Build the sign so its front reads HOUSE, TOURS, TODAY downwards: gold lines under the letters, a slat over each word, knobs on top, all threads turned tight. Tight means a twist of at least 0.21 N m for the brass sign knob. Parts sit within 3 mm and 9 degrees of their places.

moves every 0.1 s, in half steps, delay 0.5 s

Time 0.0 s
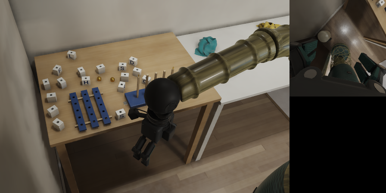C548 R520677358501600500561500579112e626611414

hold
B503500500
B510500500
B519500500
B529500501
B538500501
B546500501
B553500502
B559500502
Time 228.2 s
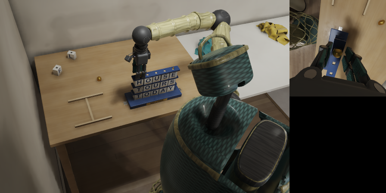C548 R510739505500600500450500586040e613695565

R499500497502398501500
R500502500501400498500e495514504
R500500500501398498500
R499500497500398500500e496512502
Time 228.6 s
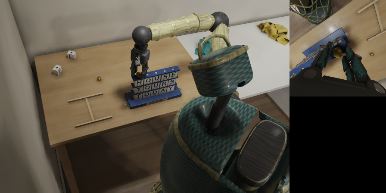C548 R510739505500600500404500527040e613698565

R499498497500398500500e495518504
R500500500500398500500
R500500500500400500500e496514502
R499500497502400501500
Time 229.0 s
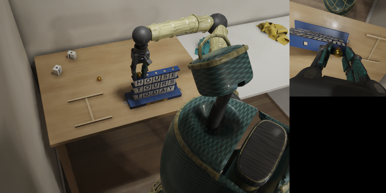C548 R510740505500600500412500452040e611701566

R499500497502420501474
R500498500500460500500
R500498500500510500500e496506499
R498500499500560500500e498496499
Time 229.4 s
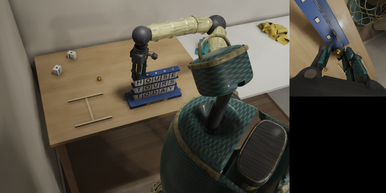C548 R510739505500600500472500404040e611704567

R500500500500592500500
R500500500500602500500e504488498
R500500500498602499500
R500500500498600499500e504488498
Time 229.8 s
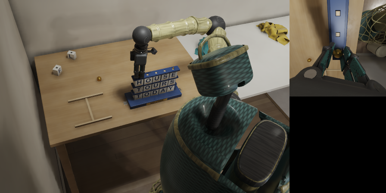C548 R510739505500600500503500400025e610705567

R500500500500602500500
R500500500500602500500e504490498
R500500500500600500500
R500500500500600500500
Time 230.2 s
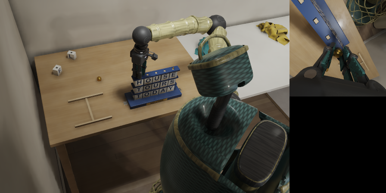C548 R510739505500600500436500424024e611702566

R500500500500602500500e502488497
R500500500500600500500
R500500500500600500500e504488498
R500500500500602500500
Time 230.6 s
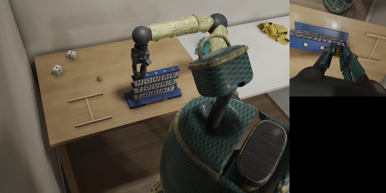C548 R510739505500600500400500490024e612699566

R500500500500602500500e507486497
R500500500500600500500
R500500500500600500500e507486497
R500500500500602500500
